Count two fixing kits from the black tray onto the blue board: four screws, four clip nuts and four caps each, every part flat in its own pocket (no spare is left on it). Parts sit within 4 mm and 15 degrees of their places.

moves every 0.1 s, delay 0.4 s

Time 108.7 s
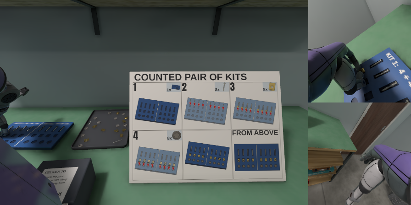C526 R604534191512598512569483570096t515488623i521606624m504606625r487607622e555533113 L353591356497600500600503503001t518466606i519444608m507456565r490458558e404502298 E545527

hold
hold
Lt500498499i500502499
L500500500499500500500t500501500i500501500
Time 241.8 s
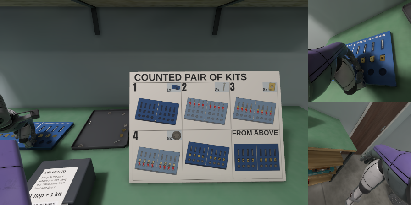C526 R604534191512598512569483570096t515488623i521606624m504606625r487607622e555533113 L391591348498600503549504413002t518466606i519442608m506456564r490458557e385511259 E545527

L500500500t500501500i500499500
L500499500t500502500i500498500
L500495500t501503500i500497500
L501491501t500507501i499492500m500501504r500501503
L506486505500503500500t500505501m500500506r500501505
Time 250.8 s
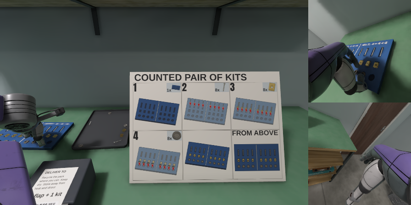C526 R604534191512598512569483570096t515488623i521606624m504606625r487607622e555533113 L400585350489599511571515432012t518472606i518434608m506456570r490459562e386511269 E545527

L538497541499484498500
L539499542499484498500
L538501542499484498500
L537504540499484498500
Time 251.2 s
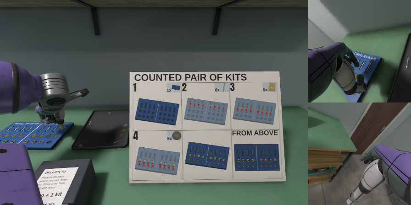C526 R604534191512598512569483570096t515488623i521606624m504606625r487607622e555533113 L415581366491599505585511449012t517472606i518433608m506456574r490460565e393520294 E545527

L534507537500485498500e555532539
L534508536500485498500e558514532
L526506529502489500500e548504523
L518509520502493500500e534502514
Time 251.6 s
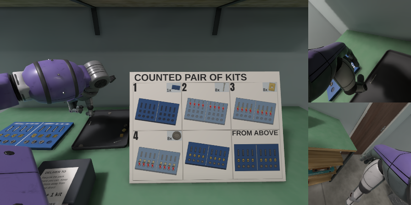C526 R604534191512598512569483570096t515488623i521606624m504606625r487607622e555533113 L431581384494600501595506471012t517472606i518433608m506456574r490460566e412540317 E545527

L508508512502496500500
hold
hold
hold
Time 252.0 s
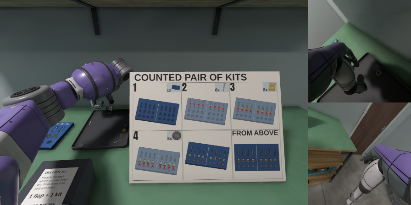C526 R604534191512598512569483570096t515488623i521606624m504606625r487607622e555533113 L443585395497600499599503488012t517472606i518433608m506456574r490460566e432544327 E545527

hold
hold
hold
L499500501
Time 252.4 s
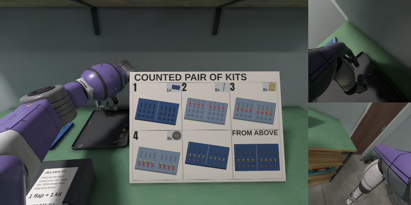C526 R604534191512598512569483570096t515488623i521606624m504606625r487607622e555533113 L443586397497600500599503489012t517472606i518433608m506456574r490460566e434545328 E545527

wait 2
L501510507
L502520513
L502521510
L500515504
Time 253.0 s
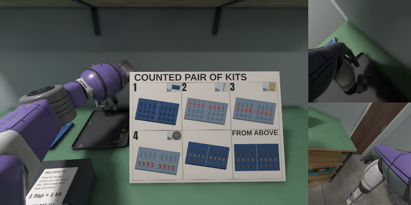C526 R604534191512598512569483570096t515488623i521606624m504606625r487607622e555533113 L443586397497600500599503489012t517472606i518433608m506456574r490460566e434545328 E545527

L499507500
hold
hold
Lt500498501i500503500
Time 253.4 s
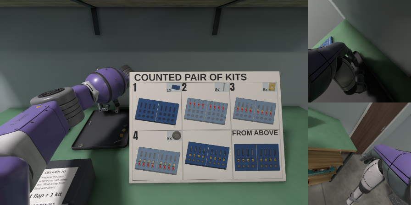C526 R604534191512598512569483570096t515488623i521606624m504606625r487607622e555533113 L444593401497600500599503489012t517472606i518433608m506456574r490460566e439547329 E545527

Lt500495500i500505500
hold
Li501505500
Li501505500
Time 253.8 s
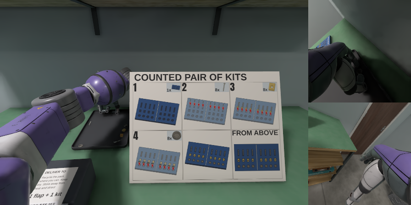C526 R604534191512598512569483570096t515488623i521606624m504606625r487607622e555533113 L444594401497600500599503489011t518472606i518435608m506456574r490460566e439547329 E545527

Lt500499500i501505500
Lt500498500i500502500
Lt500500499i500501499
Lt500498499i500503498m500500497r500500497
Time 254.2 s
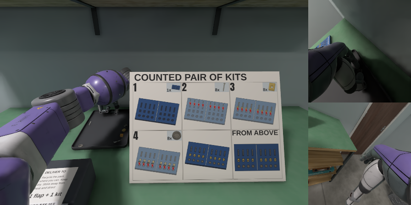C526 R604534191512598512569483570096t515488623i521606624m504606625r487607622e555533113 L443594401497600500599503489004t518468606i518440608m506456574r490460566e439547329 E545527

hold
Lt500497499i500504499m500500497r500500497
L500496500m500500497r500500497
L500490500i501504499m500500497r500500497
L500485500t501497499i501504498m500500497r500500497
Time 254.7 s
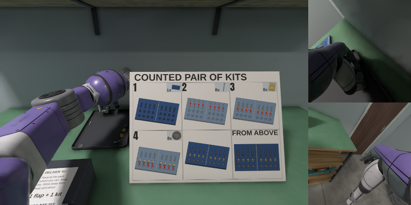C526 R604534191512598512569483570096t515488623i521606624m504606625r487607622e555533113 L443594401497600500599503489003t518467605i518441607m506456572r490460564e439547329 E545527

L500484500m500500497r500499498
L500490500
L500496501t500497498m500499497r500499499
hold
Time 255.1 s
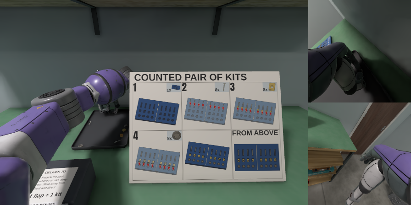C526 R604534191512598512569483570096t515488623i521606624m504606625r487607622e555533113 L444591401497600500599503489002t518466606i518442608m507456568r490460560e438546329 E545527

Lr499499499
L499499498500501500500
L494493492500503500500
L487487484500506500500
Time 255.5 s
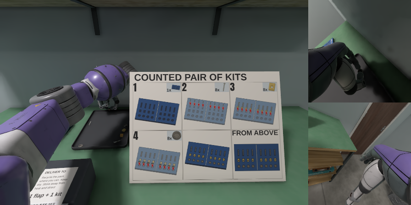C526 R604534191512598512569483570096t515488623i521606624m504606625r487607622e555533113 L444587401497600500599503489003t518467606i519442608m507455565r490459559e439545329 E545527

L478486471500511500500
L471489460500515500500
L465491453499517500500
L462494448499519500500e434468447
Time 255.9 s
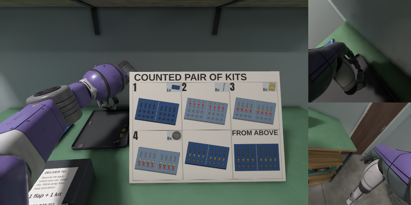C526 R604534191512598512569483570096t515488623i521606624m504606625r487607622e555533113 L442585398496600501599504486003t518467606i519442608m507455564r489458558e431544327 E545527

L461497446499520499500e441467438
L460501446498520499500
L460504446498520499500
L461507446498520499500
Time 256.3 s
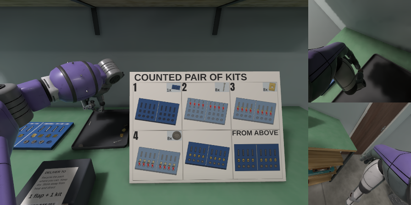C526 R604534191512598512569483570096t515488623i521606624m504606625r487607622e555533113 L427580379495600503592505461003t518466606i519442608m507455564r489458558e403535310 E545527

L470510457499515499500
L480513471499510499500e490495456
L491510486499505499500
hold
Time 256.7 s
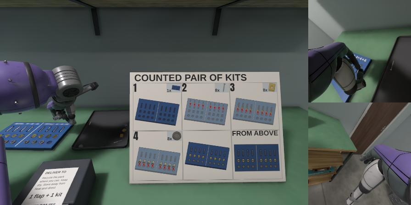C526 R604535191512598512569483570096t515488623i521606624m504606625r487607622e555533113 L412582359496600503578505438002t518466606i519442608m507455564r489458558e386522279 E545527

L499501499
Lt499498499i500503499
Lm500501502r500500501
L499505500
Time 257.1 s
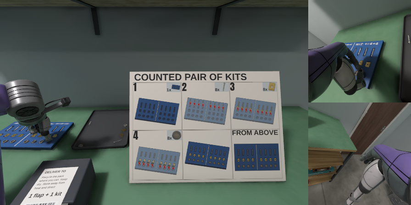C526 R604534191512598512569483570096t515488623i521606624m504606625r487607622e555533113 L405585348498600502569503428002t518466606i519442608m507455564r489458558e383520267 E545527

L497512499500500501500m500501503r501500502
L497513499
L499510500
L500505500
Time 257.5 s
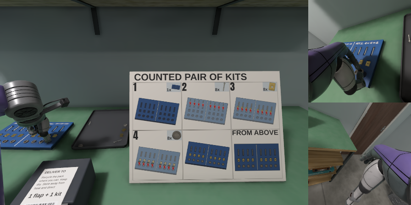C526 R604534191512598512569483570096t515488623i521606624m504606625r487607622e555533113 L405586347498600502570503428002t517466606i518442608m507456566r489458559e383520267 E545527

hold
hold
hold
hold
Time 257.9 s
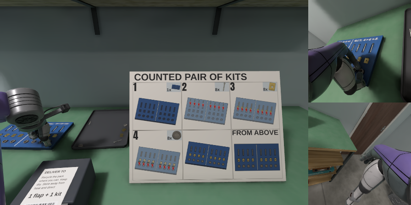C526 R604534191512598512569483570096t515488623i521606624m504606625r487607622e555533113 L404591347497600502570504428002t517466606i518442608m507457567r490458560e383521268 E545527

hold
L501500500
hold
hold
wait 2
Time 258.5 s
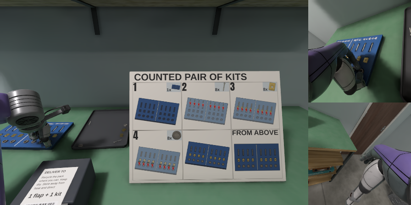C526 R604534191512598512569483570096t515488623i521606624m504606625r487607622e555533113 L404591347497600502570504428002t517466606i518442608m507457567r490458560e383521268 E545527

hold
L501500501500500499500
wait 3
Lt500499500i500502500
Lt501500500i500501500
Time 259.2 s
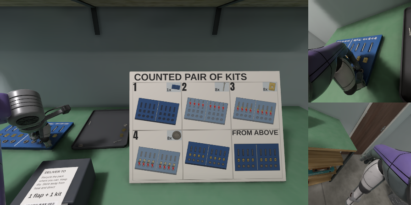C526 R604534191512598512569483570096t515488623i521606624m504606625r487607622e555533113 L404591347498600502570503428002t517466606i518442608m507457567r490458560e383521268 E545527

Lt500501500i500499500
Lt500502500i500498500
Lt500503500i500497500
Lt500505501i499494500m500500503r500501503
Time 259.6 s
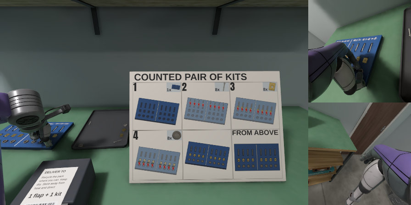C526 R604534191512598512569483570096t515488623i521606624m504606625r487607622e555533113 L405591347498600502570503428002t517466606i518442608m507457567r490458560e383521268 E545527

Lt500503500m500500505r500501504
Lm500500505r500501504
Lr500501503
Lm500500502
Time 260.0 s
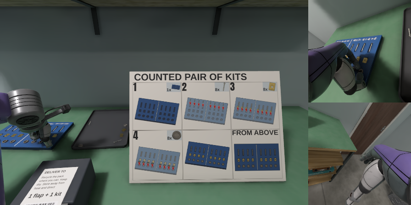C526 R604534191512598512569483570096t515488623i521606624m504606625r487607622e555533113 L405591347498600502570503428005t517469606i518440608m507457568r490458560e383521268 E545527

hold
hold
L500497500
L500493500
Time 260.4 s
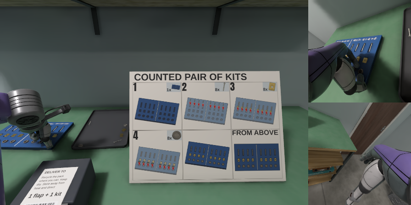C526 R604534191512598512569483570096t515488623i521606624m504606625r487607622e555533113 L405591347498600502570503428010t517471606i517435608m507457574r490460565e383521268 E545527

L499491501500496500500r500500501
L497493504500489500500
L495495508500480500500
L493497512500471500500e506509532
L492498513500465500500e509513538
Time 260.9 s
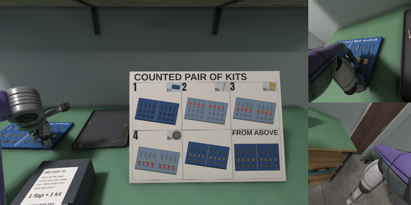C526 R604534191512598512569483570096t515488623i521606624m504606625r487607622e555533113 L404588348498600502571503430010t517471606i517435608m507457574r490460566e383520268 E545527

L491500514500463501500e513513541
L492501512500469501500e513511534
L495502509500478501500
L497502505500487500500
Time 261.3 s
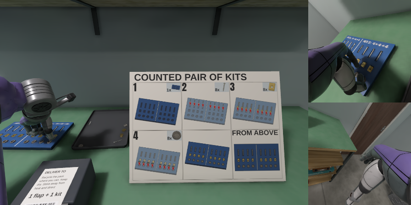C526 R604534191512598512569483570096t515488623i521606624m504606625r487607622e555533113 L402587352498600502593503463010t517471606i517435608m507457574r490460566e385524280 E545527

L498501502500494500500
hold
hold
hold
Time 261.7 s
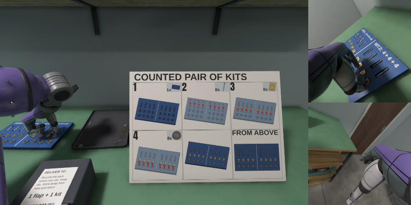C526 R604534191512598512569483570096t515488623i521606624m504606625r487607622e555533113 L399587356497600500600503499010t517471606i517435608m507457574r490460566e389527290 E545527

L500504500
L499508500499501501500
L499508500
L499506500500500500500
hold
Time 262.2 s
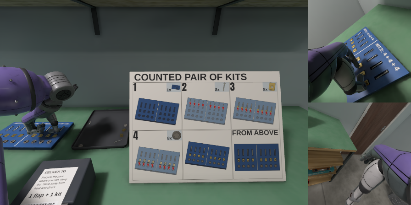C526 R604534191512598512569483570096t515488623i521606624m504606625r487607622e555533113 L399588356497600500600503499010t517471606i517435608m507457574r490460566e390527291 E545527

hold
Li500500499
hold
Lt500497500i500503500
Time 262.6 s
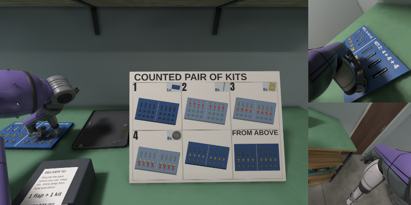C526 R604534191512598512569483570096t515488623i521606624m504606625r487607622e555533113 L398591356496600500600504499010t517471606i517435608m507457574r490460566e390528291 E545527

Lt500495500i500505500
hold
Li500504500
Li500503500
Lt500499500
Lt500501500
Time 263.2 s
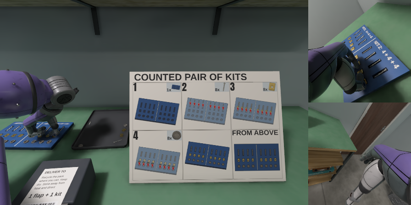C526 R604534191512598512569483570096t515488623i521606624m504606625r487607622e555533113 L398591356496600500600504499004t517467606i518439608m507457574r490460566e390528291 E545527

Lt501499499i501503499m500500499r500500498
Lt500499500i500501500m500500501r499500500
L500501500t500499500i500501500m499500500
Lt500499501i500499501m500500501r500500501
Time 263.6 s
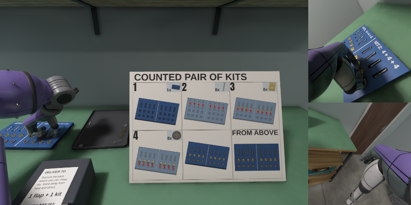C526 R604534191512598512569483570096t515488623i521606624m504606625r487607622e555533113 L398591356496600500600504499001t518465606i519443607m507457573r490460565e390528291 E545527

Li500499500
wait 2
Lt500501500i500499500
Lt500507502i499493500
Lt499512500i498490500
L500500500t500513501i499492500
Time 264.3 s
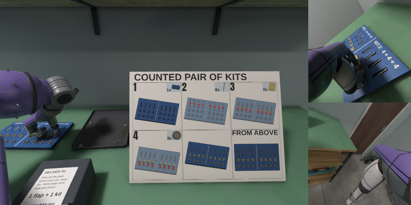C526 R604534191512598512569483570096t515488623i521606624m504606625r487607622e555533113 L398591356496600500600504499000t518464606i519442608m507457574r490460566e390528291 E545527

Lt500507500
hold
hold
hold
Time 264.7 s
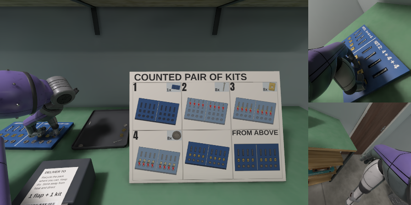C526 R604534191512598512569483570096t515488623i521606624m504606625r487607622e555533113 L398591356496600500600504499015t517475606i517433608m507457574r490460566e390527291 E545527

hold
L500497501t499500500
L500493500
L499492500500505500500t500499500
L497494500500511500500t501498500
L493496500500520500500
L490497500500529500500t500499500e488492470
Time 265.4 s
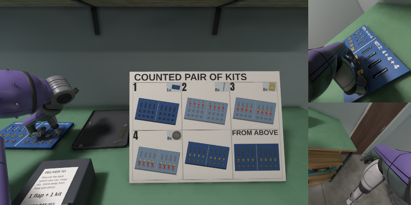C526 R604534191512598512569483570096t515488623i521606624m504606625r487607622e555533113 L398589356496600500600504498016t517476606i517432608m507457574r490460566e390527291 E545527

L489497500501534500500
L489498501501536499500
L489499501500536500500
L489499500500536500500e493497466
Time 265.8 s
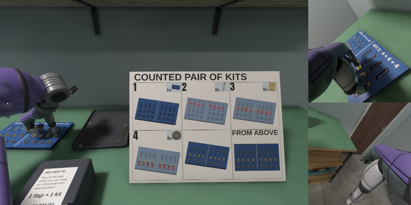C526 R604534191512598512569483570096t515488623i521606624m504606625r487607622e555533113 L396587356496600500595504470014t518474606i517432608m507457574r490460566e387524283 E545527

L489499500501536499500e494500468
L489500500501536499500e496500472
L489501501500535499500e498499481
L489501501500533499500e499502488
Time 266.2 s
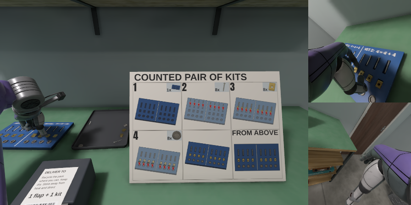C526 R604534191512598512569483570096t515488623i521606624m504606625r487607622e555533113 L391587356497600502567503426014t517474606i517432608m507457574r490460566e383521268 E545527

L490501501501529499500
L492501501502522500500
L495501501501514500500
L498501501500506500500
